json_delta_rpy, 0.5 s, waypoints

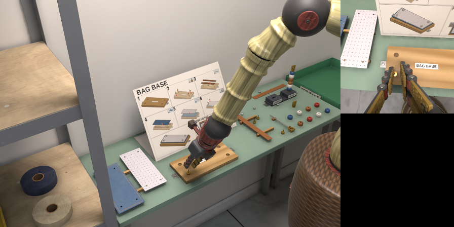R 553 108 65, 45 -16 -88, -33 -94 0, 15. Base. Camera 42 965 975, 47 -68 -57, -84 -54 -4

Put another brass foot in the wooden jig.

{"arm": {"position": {"x": -33.5, "y": -161.5, "z": 20.9}, "rotation": {"roll": 0.0, "pitch": -0.1, "yaw": -17.3}, "grip": 0.14}, "base": {"forward": 0.1, "left": -0.1, "turn_left": 0.0}}
